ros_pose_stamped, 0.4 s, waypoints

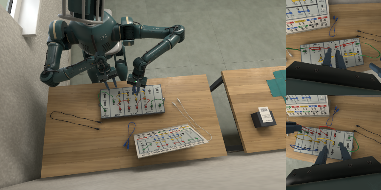R 393 82 275, 48 16 -86, 34 -94 1, 38. L 448 225 273, 46 -16 -87, -34 -94 -1, 14. Base. Camera 811 192 1243, -33 8 -94, 11 99 4
right_pose: {position: {x: 0.3934, y: 0.0818, z: 0.2749}, orientation: {x: -0.950, y: -0.171, z: -0.258, w: 0.039}}
right_gripper: {position: 0.0381}
left_pose: {position: {x: 0.4476, y: 0.2249, z: 0.2734}, orientation: {x: 0.952, y: -0.169, z: 0.250, w: 0.041}}
left_gripper: {position: 0.0143}
base: {forward: 0.0000, left: 0.0000, turn_left: 0.000}

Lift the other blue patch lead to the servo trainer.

right_pose: {position: {x: 0.2954, y: 0.0957, z: 0.2001}, orientation: {x: -0.894, y: -0.290, z: -0.325, w: 0.104}}
left_pose: {position: {x: 0.6030, y: 0.2062, z: 0.2472}, orientation: {x: 0.979, y: -0.159, z: 0.126, w: 0.023}}
base: {forward: -0.0001, left: 0.0002, turn_left: 0.000}
